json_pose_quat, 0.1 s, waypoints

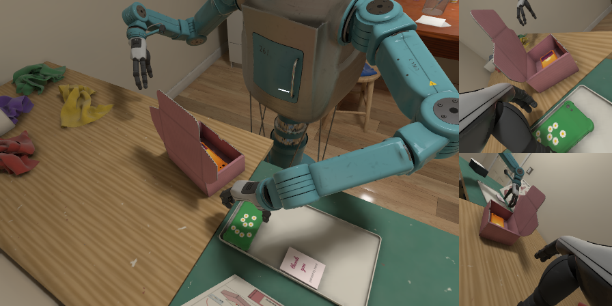R 438 -333 153, 17 20 -97, 62 74 26, 96, tips 15 -12 123, 21 102 126, 4 106 125. L 524 248 72, 0 -1 -100, -29 96 -1, 82, tips 15 2 124, 21 -95 125, 4 -95 125. Base. Camera 757 484 664, -42 -52 -75, -73 68 -6
{"right": {"position": [0.438, -0.333, 0.153], "rotation": [0.044, 0.340, 0.931, 0.123], "gripper": 0.096, "thumb": [0.015, -0.012, 0.123], "index": [0.021, 0.102, 0.126], "middle": [0.004, 0.106, 0.125]}, "left": {"position": [0.524, 0.248, 0.072], "rotation": [0.002, -0.144, 0.990, -0.005], "gripper": 0.082, "thumb": [0.015, 0.002, 0.124], "index": [0.021, -0.095, 0.125], "middle": [0.004, -0.095, 0.125]}, "base": [0.000, 0.000, 0.000]}

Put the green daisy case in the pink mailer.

{"right": {"index": [0.021, 0.105, 0.124]}, "left": {"position": [0.519, 0.264, 0.043], "rotation": [0.001, -0.144, 0.989, -0.007], "middle": [0.004, -0.094, 0.125]}, "base": [0.000, -0.001, 0.001]}
